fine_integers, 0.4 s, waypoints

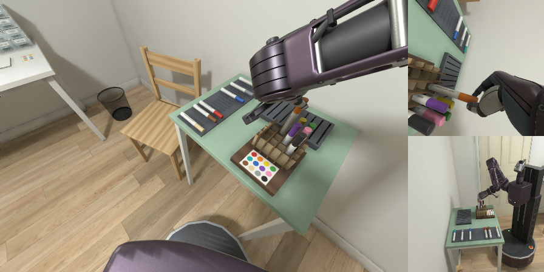R 450 -123 189, 19 -76 -62, 97 24 1, 4, tips 14 28 104, 13 52 105, 6 38 54, -8 35 48, -18 35 44. Base. Camera 122 20 409, 59 17 -79, 28 -96 0
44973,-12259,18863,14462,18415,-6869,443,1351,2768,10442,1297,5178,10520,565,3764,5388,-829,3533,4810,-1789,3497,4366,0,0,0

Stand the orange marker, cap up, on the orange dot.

44973,-12259,18063,14449,18352,-6876,0,1375,3538,10236,1402,4437,10311,557,3785,5370,-855,3558,4745,-1807,3518,4350,-5,-7,1
